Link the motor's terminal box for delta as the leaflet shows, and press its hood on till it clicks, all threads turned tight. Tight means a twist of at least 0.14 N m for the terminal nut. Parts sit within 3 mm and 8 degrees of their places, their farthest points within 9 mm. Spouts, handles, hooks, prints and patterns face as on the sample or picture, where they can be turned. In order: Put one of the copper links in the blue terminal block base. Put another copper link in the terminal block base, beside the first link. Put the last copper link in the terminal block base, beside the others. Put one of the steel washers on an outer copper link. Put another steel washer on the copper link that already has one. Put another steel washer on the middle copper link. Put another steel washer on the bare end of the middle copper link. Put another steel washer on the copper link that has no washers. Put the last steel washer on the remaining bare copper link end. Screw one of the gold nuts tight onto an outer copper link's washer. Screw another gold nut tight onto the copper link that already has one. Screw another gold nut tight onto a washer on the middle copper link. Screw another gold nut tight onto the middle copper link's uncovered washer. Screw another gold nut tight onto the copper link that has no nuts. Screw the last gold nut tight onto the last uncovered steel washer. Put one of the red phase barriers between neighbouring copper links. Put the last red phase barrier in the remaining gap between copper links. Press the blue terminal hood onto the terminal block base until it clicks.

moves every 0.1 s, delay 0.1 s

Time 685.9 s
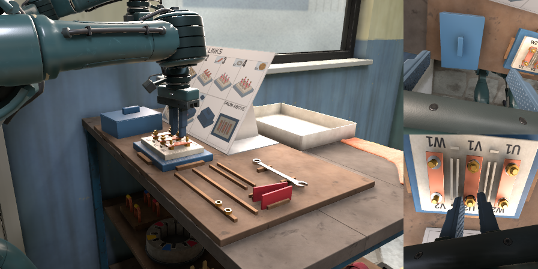C518 R484571472500600500418499558020e491506398 L452525526500600500553500415110e380492521

hold
R500500500500500500489
hold
hold
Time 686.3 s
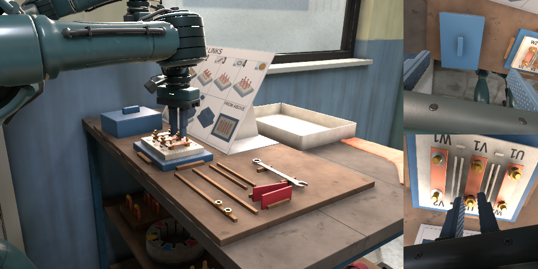C518 R484571472500600500417500556014e491506398 L452525526500600500553500415110e380492521

hold
hold
R500500500500500500495
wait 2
R500500500500511500500
R500500500500524500500
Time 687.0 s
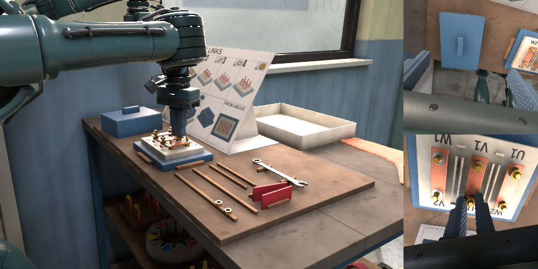C518 R484571472500600500420500560013e491506398 L452525526500600500553500415110e380492521

R500500500500539500500
R500500500500549500500
R500500500500554500500
R500500500500556500500
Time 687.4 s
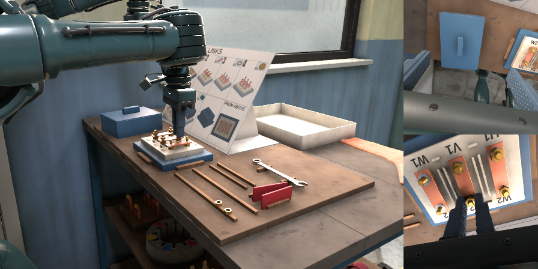C518 R484571472500600500473500596013e491506398 L452525526500600500553500415110e380492521

R500500500500556500500
R500500500500556500500
R500500500500556500500e499493500
R500500500500555500500
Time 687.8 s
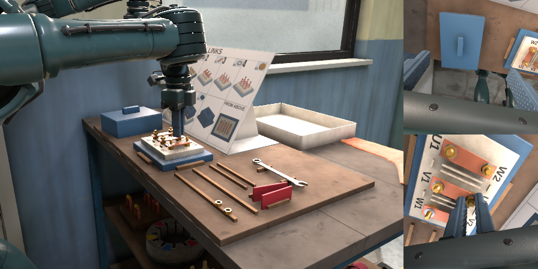C518 R484572472500600500551500586013e491504398 L452525526500600500553500415110e380492521

R500500500500556500500
R500500500500556500500
R500500500500556500500
R500500500500555500500
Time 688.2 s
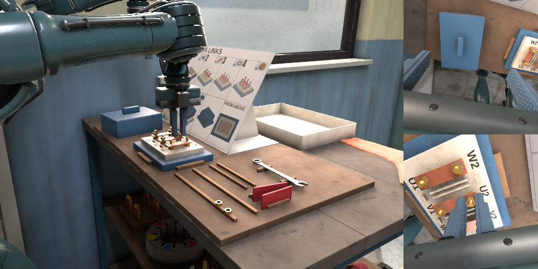C518 R484572472500600500597500522013e490503398 L452525526500600500553500415110e380492521

R500500500500555500500
R500500500500556500500
R500500500500556500500
R500500500500555500500
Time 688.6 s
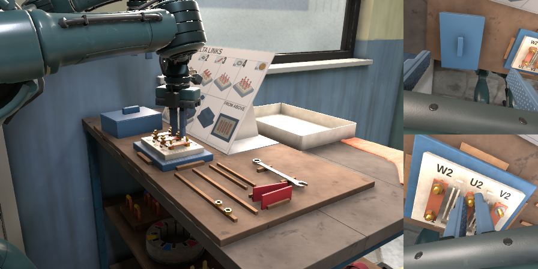C518 R484572472500600500589500454013e490502399 L452525526500600500553500415110e380492521

R501500500500555500500
R501500500500556500500
R501500500500556500500e498493501
R501500500501555500500
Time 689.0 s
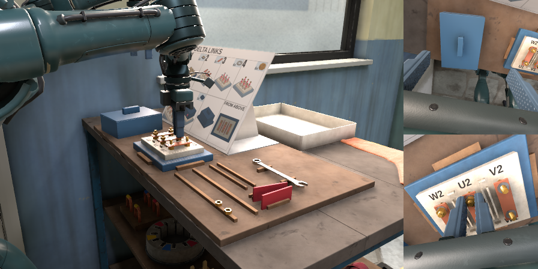C518 R484572472500600500518500402013e489500399 L452525526500600500553500415110e380492521

R501500500500556500500
R501500500500555500500
R501500500500555500500
R501500500500553500500
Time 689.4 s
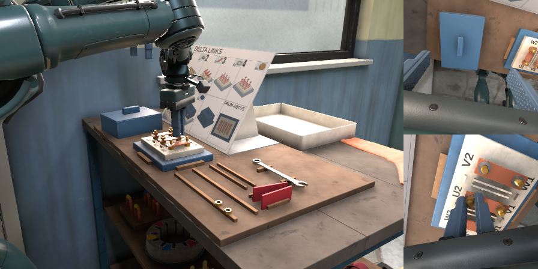C518 R484572472499600500442500419013e489497400 L452525526500600500553500415110e380492521

R501500500500545500500
R501500500500532500510
R501500500500518500506
hold
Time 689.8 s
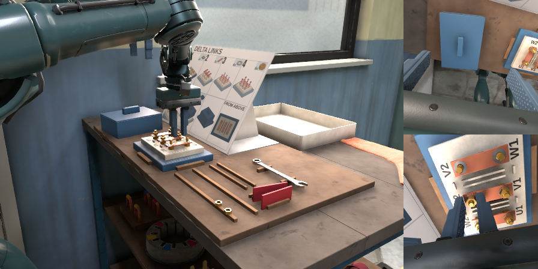C518 R484572472499600500410499456022e488496400 L452525526500600500553500415110e380492521

hold
R499500500500498500500
R500500500500489500500
R500500500500478500500
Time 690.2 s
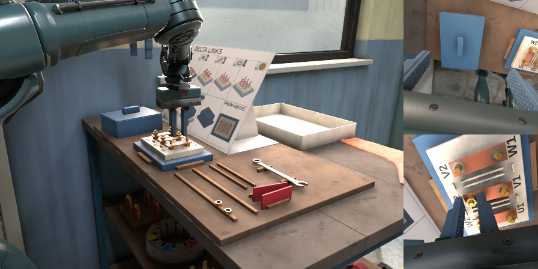C518 R484572472499600500413500451019e488496400 L452525526500600500553500415110e380492521

R500500500500464500500
R499500500500454500500
R500500500500449500500
R500501500500447500500
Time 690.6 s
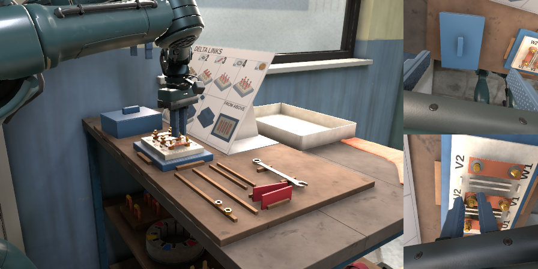C518 R484572472499600500448500414019e489497400 L452525526500600500553500415110e380492521

R500500500500448500500
R500500500500447500500
R500500500501448500500
R500501500501448500500
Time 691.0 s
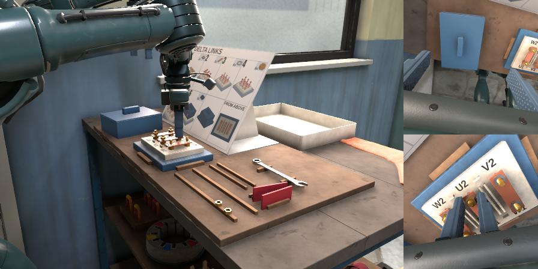C518 R484572472499600500531500405019e490500399 L452525526500600500553500415110e380492521

R500500500500447500500
R500500500500447499500
R500500500500448500500e500500499
R500500500500448500500
